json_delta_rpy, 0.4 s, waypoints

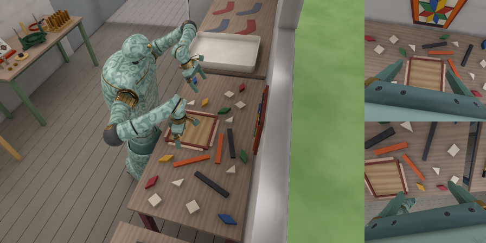R 416 -389 326, 0 0 -100, 0 -100 0, 110. L 456 -30 356, 49 -11 -87, -23 -97 -1, 110. Base. Camera 644 -1096 1242, -19 65 -74, 98 19 -9

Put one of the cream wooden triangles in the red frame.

{"right": {"position": {"x": 0.1, "y": -0.6, "z": -0.3}}, "left": {"position": {"x": 0.1, "y": -0.7, "z": -0.1}}, "base": {"forward": 9.4, "left": -92.5, "turn_left": 6.2}}
